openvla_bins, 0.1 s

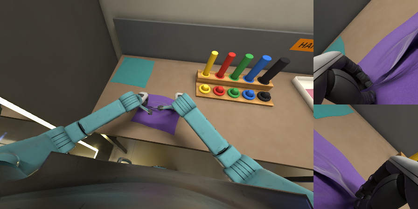R 106 17 653, 0 53 85, 23 -82 52, 0, tips 14 32 124, 21 45 124, 5 44 124. L -72 9 705, 0 53 85, -22 83 -51, 6, tips 16 -39 122, 21 -56 124, 4 -66 125. Base. Head 9 57. Camera 1412, 0 -54 -84

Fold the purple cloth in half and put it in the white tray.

128 128 128 128 128 128 0 128 128 128 128 128 128 128 128 128 128 128 128 128 128 128 6 128 128 128 128 128 128 128 128 128 128 128 128 128 128
